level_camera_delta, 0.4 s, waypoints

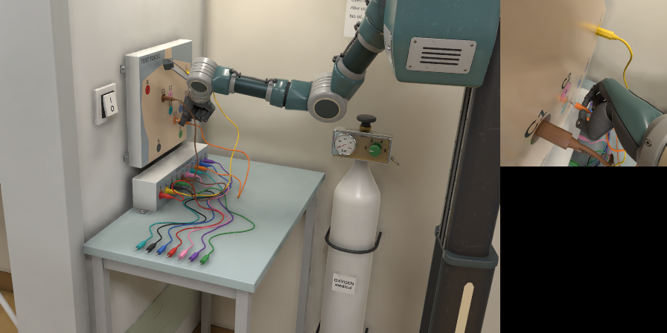R -165 478 1559, -39 91 12, 28 -1 96, 0, tips 18 35 106, 19 56 108, 6 45 62, -10 43 56, -22 42 50. Base. Camera 656, 2 36 93, 100 -4 0

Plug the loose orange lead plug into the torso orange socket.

R496500501500500500499t501512494i503487491m500500500r500500500l501499501 B500500500
